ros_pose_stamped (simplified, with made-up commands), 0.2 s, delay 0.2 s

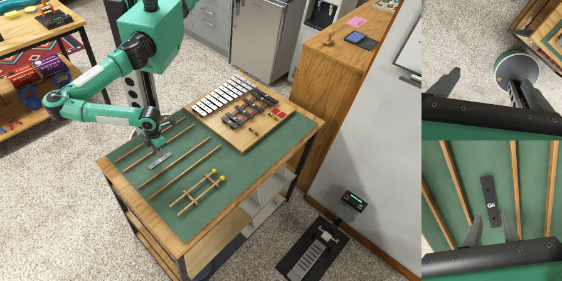R 310 -569 79, 0 -1 -100, 89 -46 0, 34. L 403 397 311, 0 0 -100, 0 -100 0, 110. Base. Camera 788 -1220 1054, -22 62 -76, 94 33 0
right_pose: {position: {x: 0.3096, y: -0.5686, z: 0.0786}, orientation: {x: 0.855, y: 0.519, z: -0.005, w: 0.003}}
right_gripper: {position: 0.0336}
left_pose: {position: {x: 0.4028, y: 0.3971, z: 0.3106}, orientation: {x: 1.000, y: 0.000, z: -0.002, w: 0.000}}
left_gripper: {position: 0.1100}
base: {forward: 0.0000, left: 0.0000, turn_left: 0.000}

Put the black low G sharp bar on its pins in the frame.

right_pose: {position: {x: 0.3106, y: -0.5660, z: 0.0676}, orientation: {x: 0.854, y: 0.520, z: -0.004, w: 0.002}}
left_pose: {position: {x: 0.4022, y: 0.3967, z: 0.3110}, orientation: {x: 1.000, y: 0.000, z: -0.002, w: 0.000}}
